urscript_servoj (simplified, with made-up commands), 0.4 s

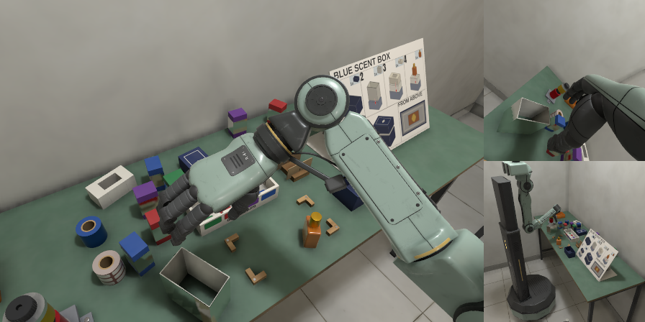R joints 3 -8 127 49 -93 -72, 444 150 209, 28 20 -94, 16 95 25, 94, tips 20 0 148, 27 112 150, 5 113 150, -16 114 145. Torso joints 760. Base. Camera 204 312 631, 51 -51 -70, -70 -72 2
servoj([0.0607, -0.1365, 2.2131, 0.8554, -1.6204, -1.2608])
rq_move(47)
set_thumb([0.020, 0.000, 0.148])
set_index([0.027, 0.112, 0.150])
set_middle([0.005, 0.113, 0.150])
set_ring([-0.016, 0.114, 0.145])
set_torso([0.760])
set_base([0.000, 0.000, 0.0000])

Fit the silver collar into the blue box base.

servoj([-0.0384, -0.0940, 2.1498, 0.8868, -1.7438, -1.4117])
set_thumb([0.020, -0.001, 0.149])
set_middle([0.005, 0.112, 0.150])
